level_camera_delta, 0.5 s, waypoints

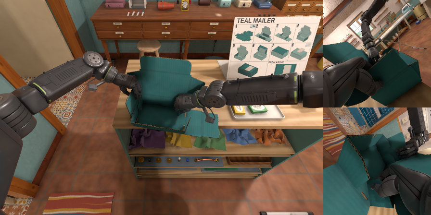R 86 514 412, 3 93 36, -99 -3 14, 0, tips 19 39 102, 17 48 106, 4 40 104, -10 36 99, -21 38 91. L -103 453 433, 33 94 -5, -93 34 15, 0, tips 13 -28 102, 17 -37 103, 4 -38 103, -12 -38 102, -22 -41 92. Base. Head 0 50. Camera 1375, 0 77 64, 100 0 0

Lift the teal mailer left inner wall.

R499502500500500500500t502536471i499473485m500490494r500501500l498500500 L505506500499499500500t505463477i498517488m501509495r503507496l500503499 B500500500
